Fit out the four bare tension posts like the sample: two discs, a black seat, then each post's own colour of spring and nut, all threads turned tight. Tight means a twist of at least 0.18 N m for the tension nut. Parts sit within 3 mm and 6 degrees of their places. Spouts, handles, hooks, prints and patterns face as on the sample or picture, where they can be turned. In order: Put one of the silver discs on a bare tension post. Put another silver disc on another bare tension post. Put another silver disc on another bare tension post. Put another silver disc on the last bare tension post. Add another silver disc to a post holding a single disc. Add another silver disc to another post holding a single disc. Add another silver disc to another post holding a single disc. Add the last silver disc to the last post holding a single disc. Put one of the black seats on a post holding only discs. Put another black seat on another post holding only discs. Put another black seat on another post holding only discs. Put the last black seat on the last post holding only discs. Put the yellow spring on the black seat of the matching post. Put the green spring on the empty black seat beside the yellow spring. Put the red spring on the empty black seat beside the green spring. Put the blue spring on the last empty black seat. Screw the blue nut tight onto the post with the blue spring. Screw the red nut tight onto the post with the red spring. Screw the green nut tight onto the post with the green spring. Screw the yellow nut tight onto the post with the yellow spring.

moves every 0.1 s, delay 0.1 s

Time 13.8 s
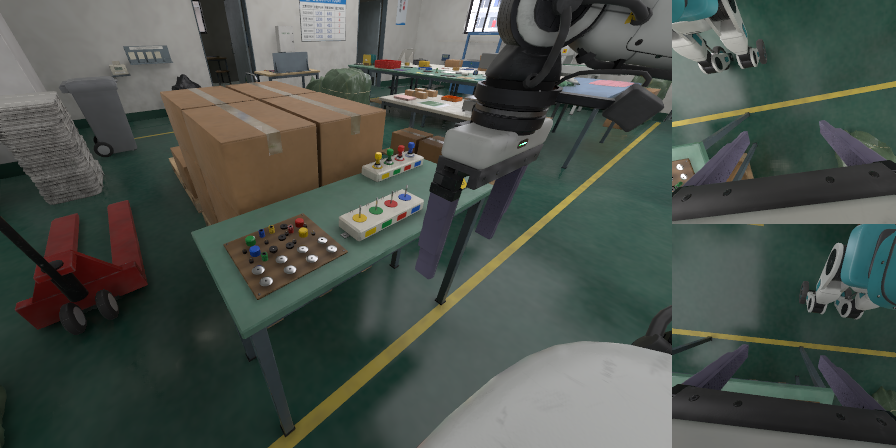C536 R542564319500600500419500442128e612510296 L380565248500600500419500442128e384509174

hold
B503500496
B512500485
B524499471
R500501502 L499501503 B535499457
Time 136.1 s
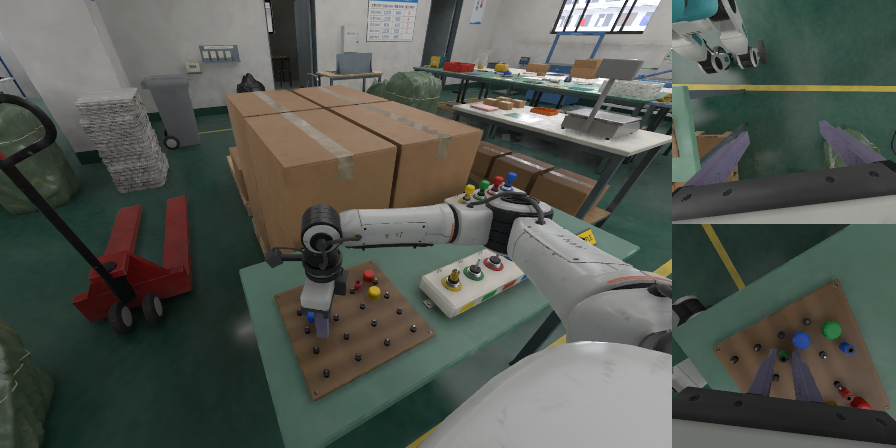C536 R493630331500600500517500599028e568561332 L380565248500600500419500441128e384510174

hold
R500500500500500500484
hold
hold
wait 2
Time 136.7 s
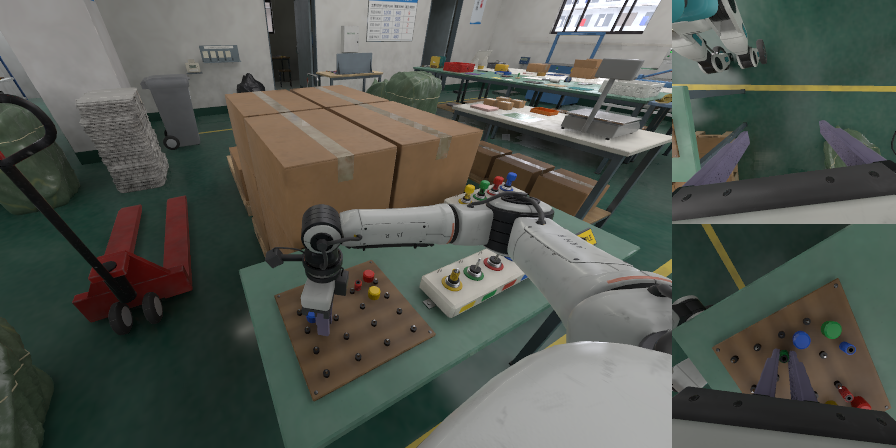C536 R493630331500600500517500599016e568561332 L380565248500600500419500441128e384510174

hold
R500498500500500500493
R500487500500500500504
R501474500
R507469502
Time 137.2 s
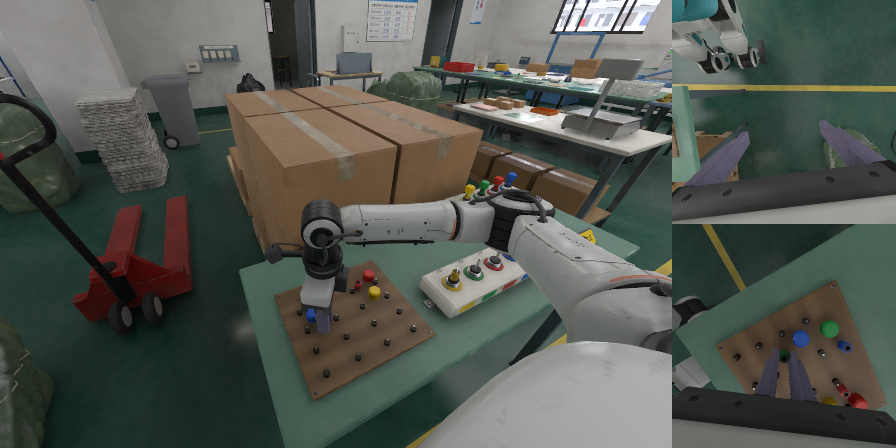C536 R493626331499600500517500599016e568560332 L380565248500600500419500441128e384510174

R515470506
R529477511
R542486515
R548490517
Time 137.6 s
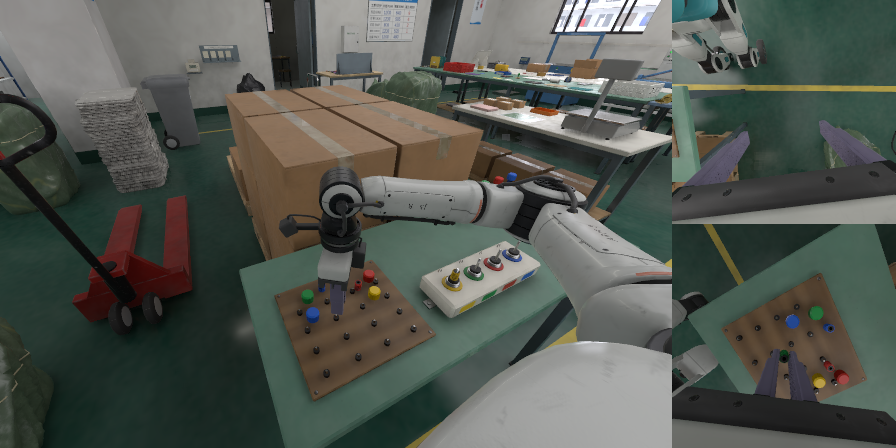C536 R502615334499600500517500599016e575555332 L380566248500600500419500442128e384510174

R548491517500500499500
R548491517
R548491517
R548491517
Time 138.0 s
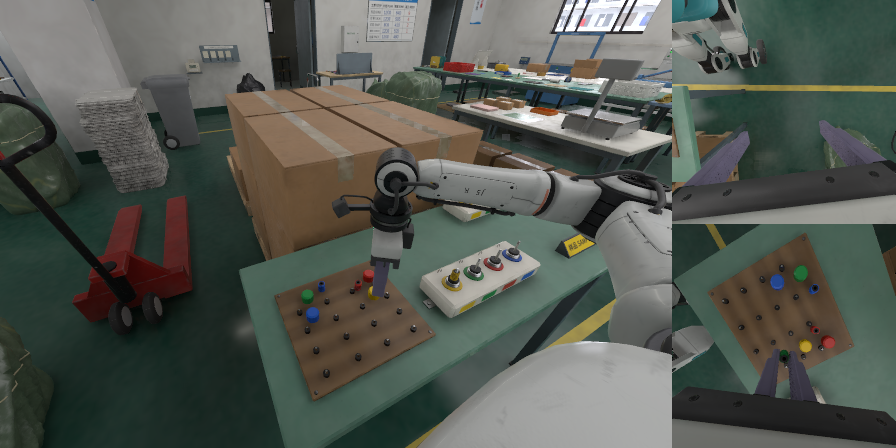C536 R524611342500600500517500599016e594549324 L380565248500600500419500441128e384510174

R548491517
R548490517
R548491517
R548492518
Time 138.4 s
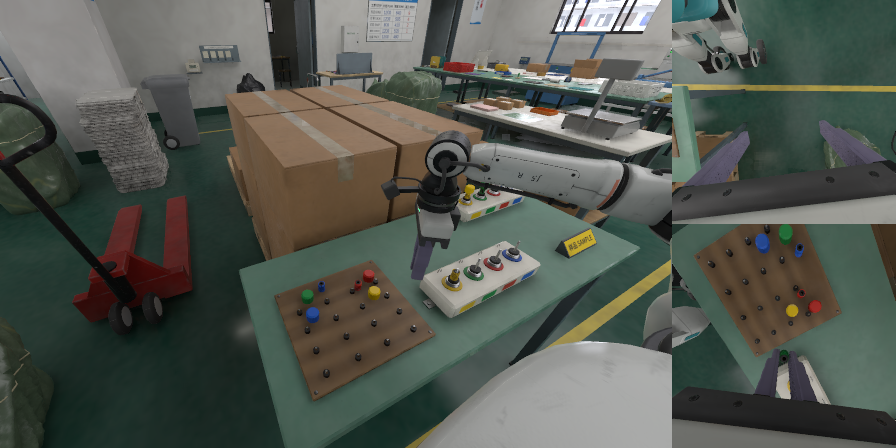C536 R545606350500600500517500599016e608543312 L380565248500600500419500441128e384510174

R548493518
R548496517
R548499517
R548500517e509497487
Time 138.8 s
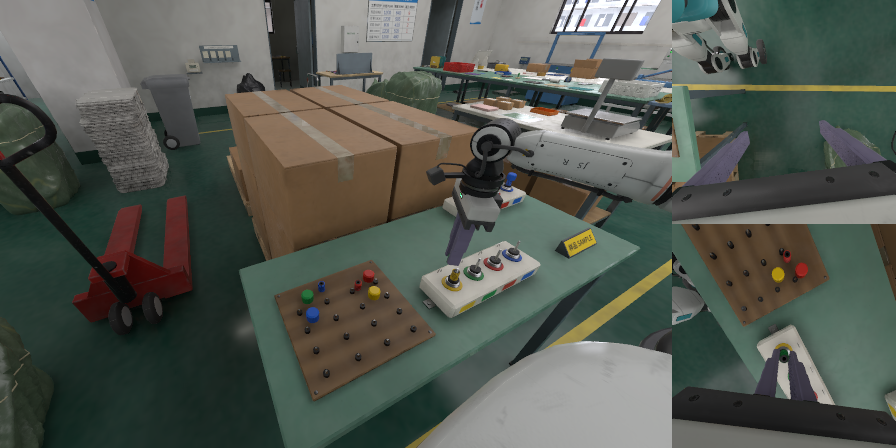C536 R566604358500600500517500599016e616538303 L380565248500600500419500441128e384510174

R546501517
R535506513
R522511507
R510508504
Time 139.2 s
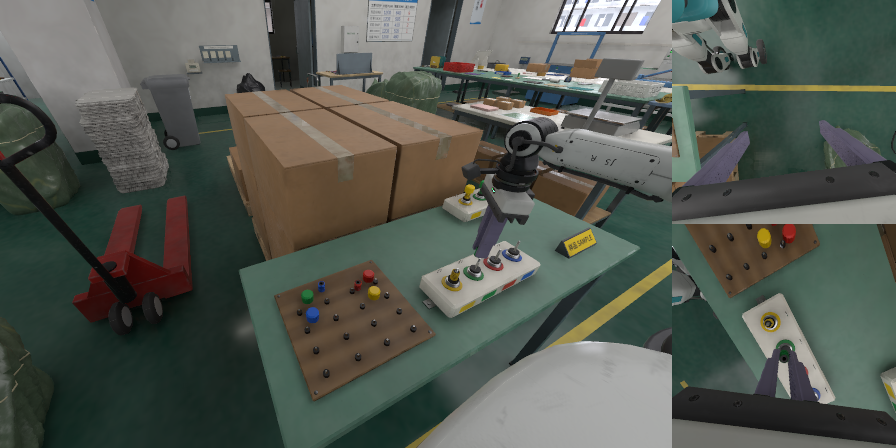C536 R584606365500600499517501599016e618536298 L380565248500600500419500441128e384510174

hold
hold
hold
hold
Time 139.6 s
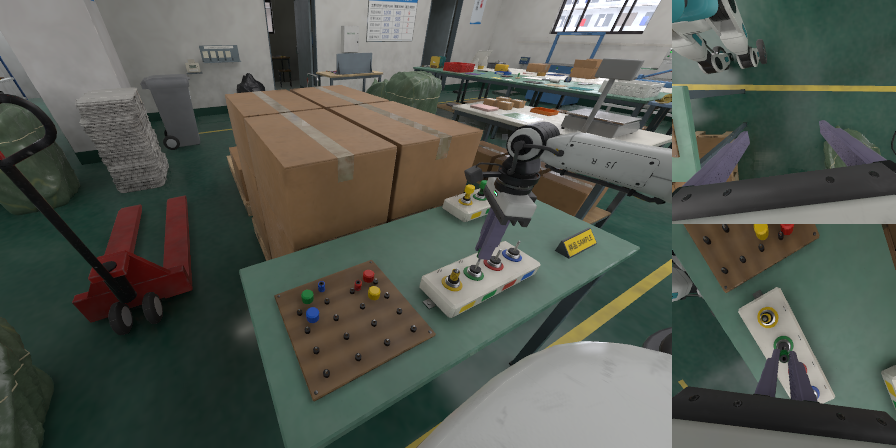C536 R585607365500600500517500599016e619536298 L380565248500600500419500441128e384510174

hold
R500501499
R500502499
R500503499
R500504500
R500505500
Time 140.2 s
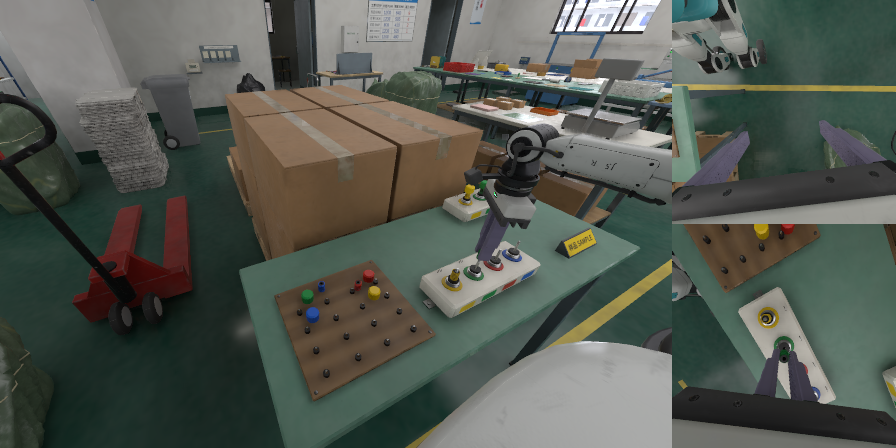C536 R585608365500600500517500599016e619536298 L380565248500600500419500441128e384510174

R500505500
hold
hold
hold
R500509500
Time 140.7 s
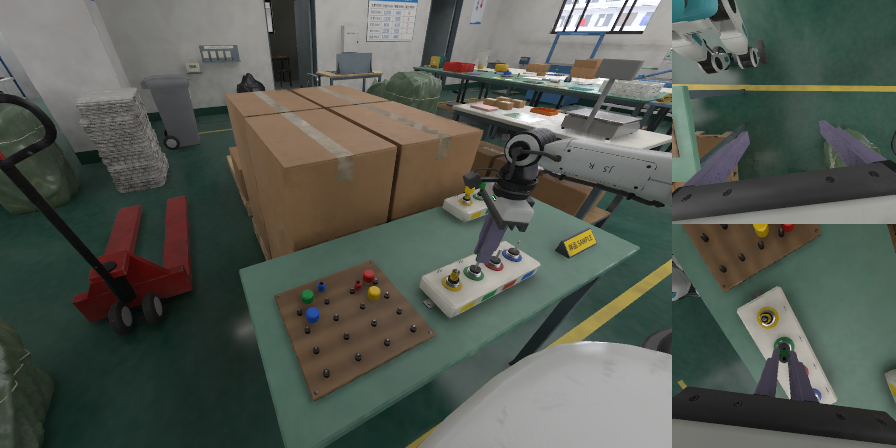C536 R585610365500600500517500599016e619536298 L380565248500600500419500441128e384510174

R500518500
R500517500
R501510500500500500510
R500504500500500500508
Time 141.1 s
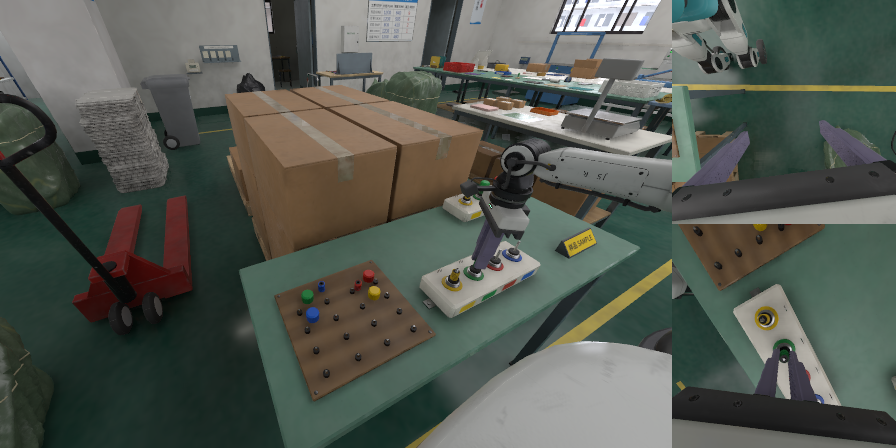C536 R585615365500600500517500599016e618536299 L380565248500600500419500442128e384510174

hold
R500500500
hold
hold
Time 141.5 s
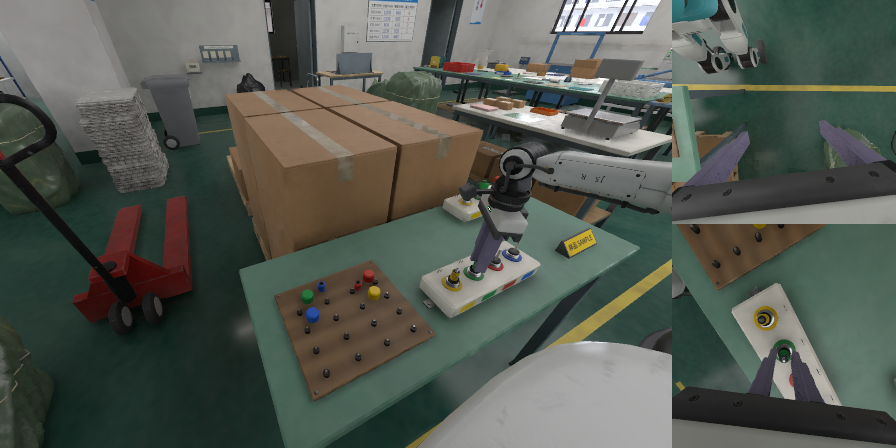C536 R585616365500600500517500599025e618536299 L380565248500600500419500441128e384510174

hold
hold
R500487500
R498476500500499500503
R491475499500493500500
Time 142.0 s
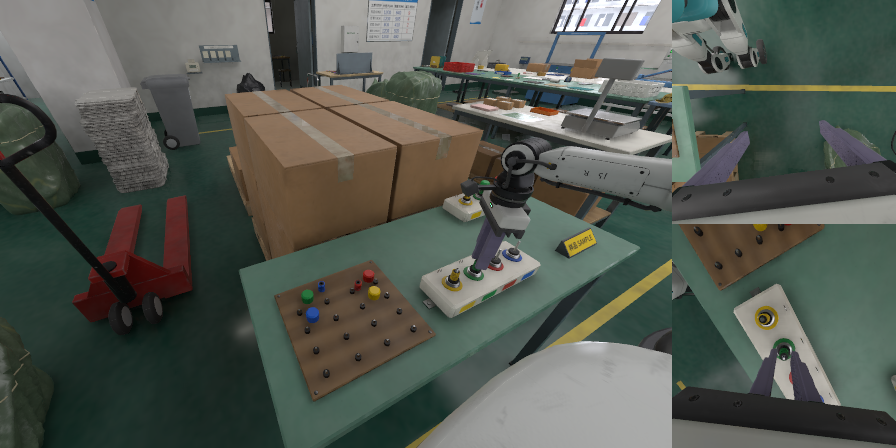C536 R585612365500600500516500599024e618536298 L380565248500600500419500441128e384510174

R481480499500487500500
R467490499500484500500
R456499498500483500500
R451503497500483500500
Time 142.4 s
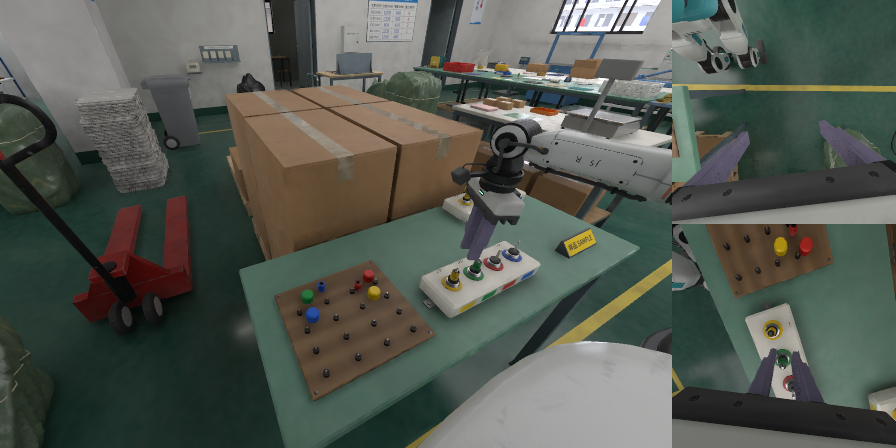C536 R574606364500600500497500600027e617537301 L380565248500600500419500441128e384510174

R450504497500483500500
R451508498500483500500
R452512497500483500500
R452514497500483501500
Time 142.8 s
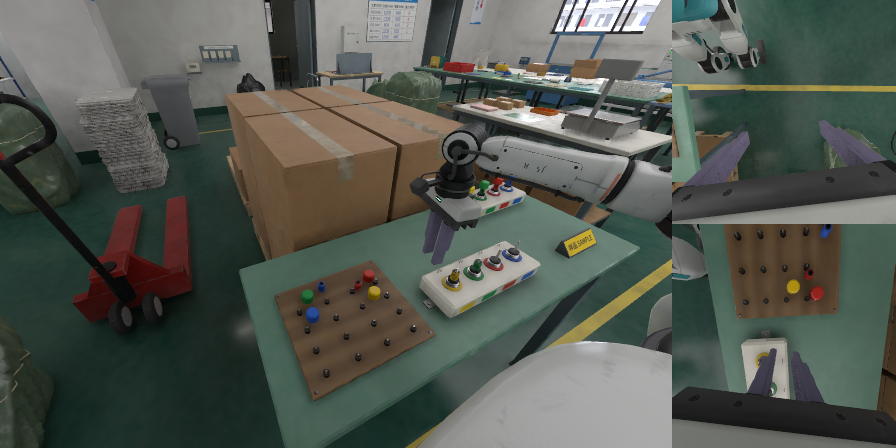C536 R552609363501600500470500596027e609542311 L380565248500600500419500441128e384510174

R452514497500483501500
R452514498500483500500e471511523
R452515498500483500500e467510523
R452514498500483500500
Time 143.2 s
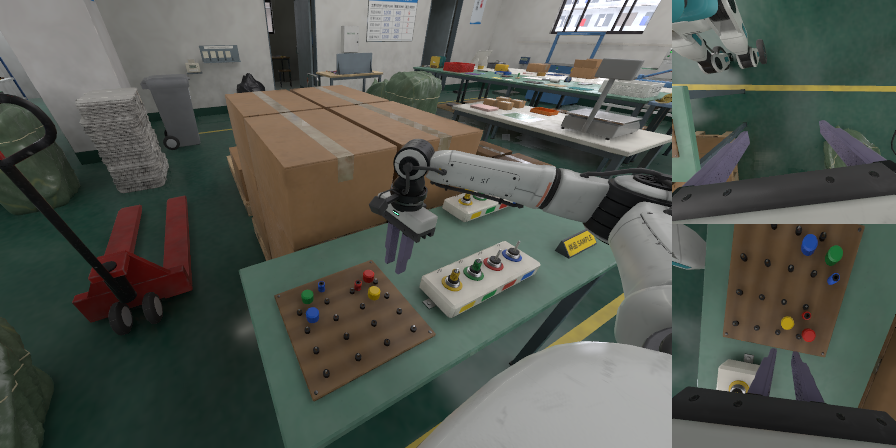C536 R531615362500600500446500584027e597548322 L380565248500600500419500441128e384510174

R456515497500483500500
R466515498500483501500
R478514499500485501500
R489508499500491501500
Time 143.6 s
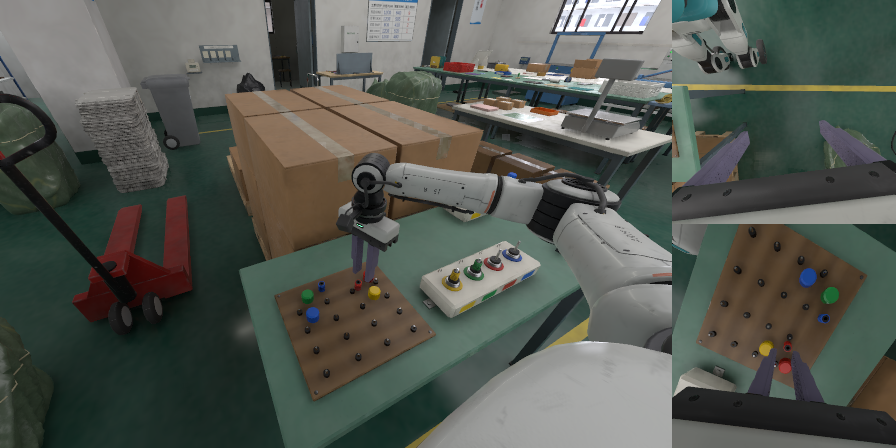C536 R514621360500600500426501568027e583553329 L380565248500600500419500441128e384510174

hold
hold
hold
hold
R501511500
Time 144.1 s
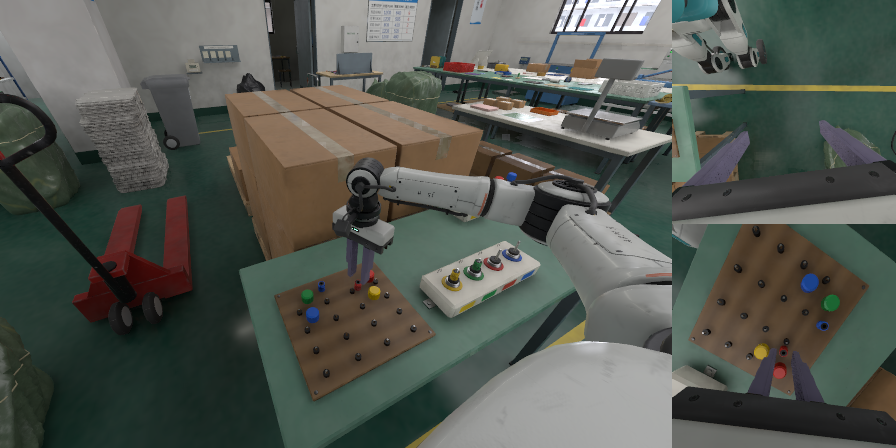C536 R512623360500600500423500564027e581554330 L380565248500600500419500442128e384510174

R501521500
R500519500
R500511500
R500505500
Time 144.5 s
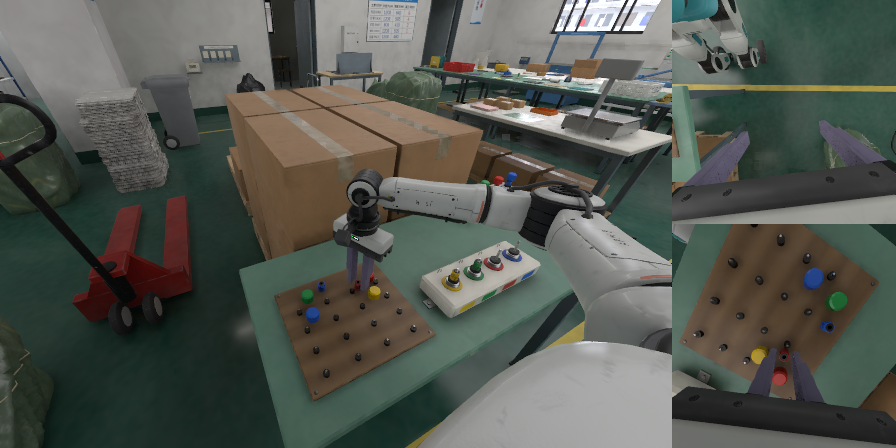C536 R512629360500600500423500564027e581556329 L380565248500600500419500441128e384510174

hold
hold
hold
R500500500500500500484
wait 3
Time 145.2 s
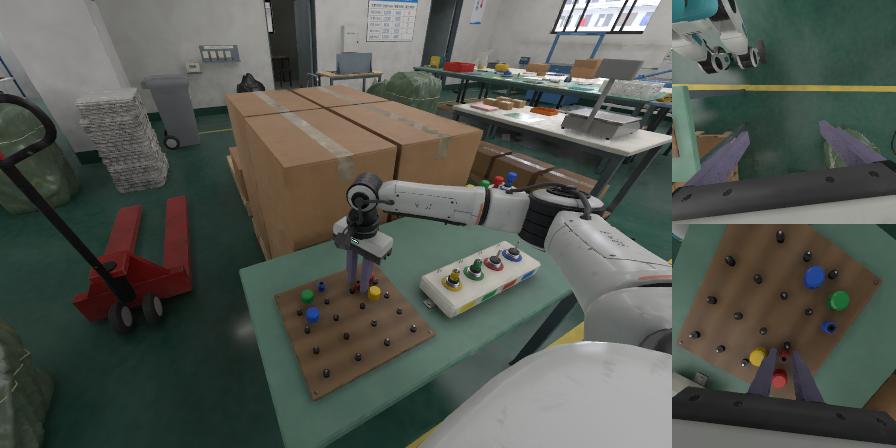C536 R512630360500600500423500564027e581557329 L380565248500600500419500441128e384510174

hold
hold
R500492500
R500479500500500500493
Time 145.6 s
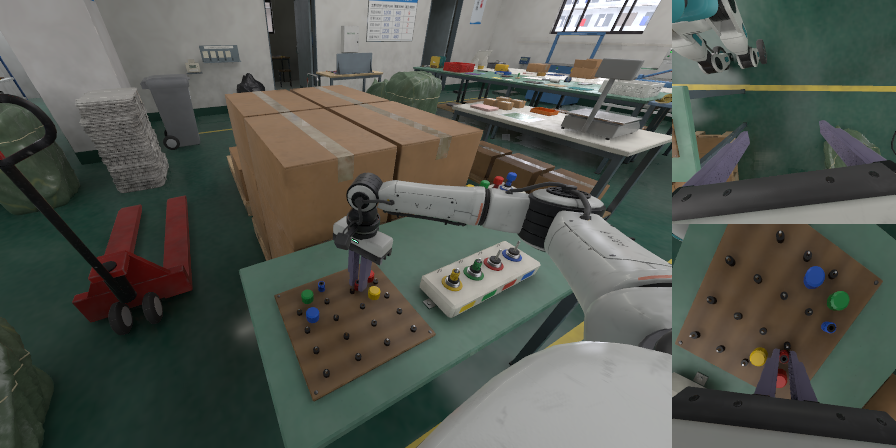C536 R512630360500600500423500564017e581557329 L380565248500600500419500441128e384510174

R505470501
R513467502500500500504
R526471503
R541480505
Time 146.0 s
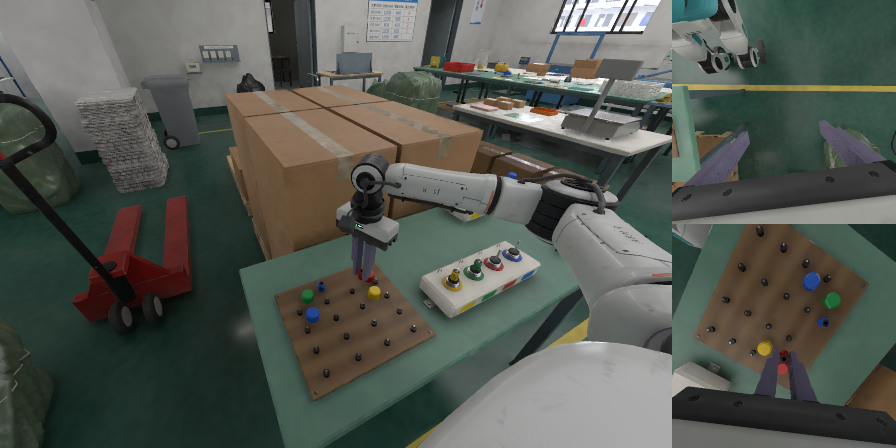C536 R515619361499600500423500564017e583553329 L380565248500600500419500441128e384510174

R549486507
R551488507
R551487507
R551487507
